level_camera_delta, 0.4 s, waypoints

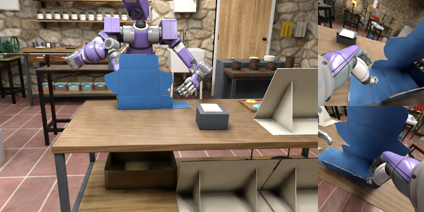R -172 290 1431, 32 93 16, 13 13 -98, 17, tips 16 35 122, 21 62 124, 4 72 125, -13 69 122. L 115 333 1383, -80 58 -11, -13 0 99, 50, tips 15 -14 124, 21 -79 125, 4 -79 126, -12 -80 122. Base. Camera 416, 0 29 96, 100 -1 0

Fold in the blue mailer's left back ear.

R540528508482478534505t498493502i500505502m500494500r500498500 L492531443498498515499t500499501m500500500r500500500 B500500500
